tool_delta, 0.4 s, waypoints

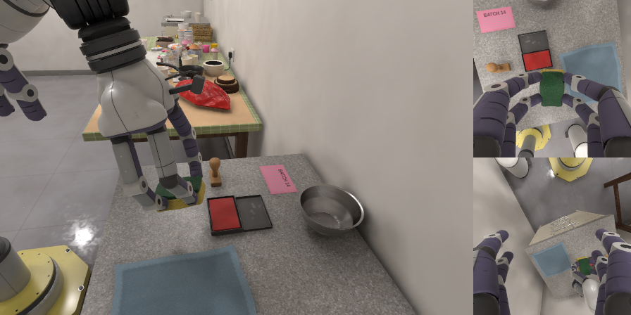R -356 176 260, 0 100 0, 20 0 98, 202, tips 30 -117 235, 29 116 235, -29 116 235, -29 -116 235. L -101 342 388, 29 96 -6, -2 -6 -100, 47, tips 29 36 234, 29 -36 234, -29 -36 234, -29 36 234. Camera 1352, 2 57 82, 100 -4 0

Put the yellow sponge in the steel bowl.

R500500500 L663470522489540523485t500498500i500503499m500504499r500497499
